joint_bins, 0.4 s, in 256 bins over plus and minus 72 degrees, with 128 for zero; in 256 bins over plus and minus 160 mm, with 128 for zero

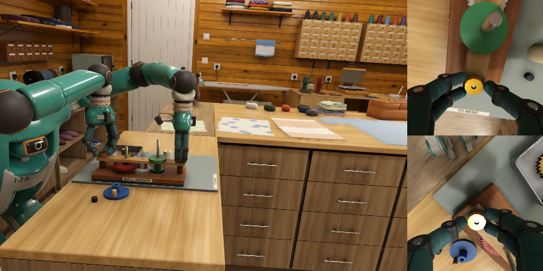R joints 128 36 -65 103 -74 100 -155, 396 43 969, 0 -1 -100, 30 95 -1, 23, tips 0 -20 146, 12 20 147, -12 20 146. L joints 138 47 -101 61 -62 89 156, 631 132 968, 0 0 -100, -45 89 0, 23, tips 0 20 145, 12 -20 147, -12 -20 147. Torso joints 363. Base. Camera 998 -664 1298, -33 90 -28, 93 36 6

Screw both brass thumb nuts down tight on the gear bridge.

128 128 128 128 128 128 131 4 128 132 128 128 124 128 128 126 128 128 128 128 128 128 128 125 3 128 125 128 128 133 128 128 131 128 128 128 128 128
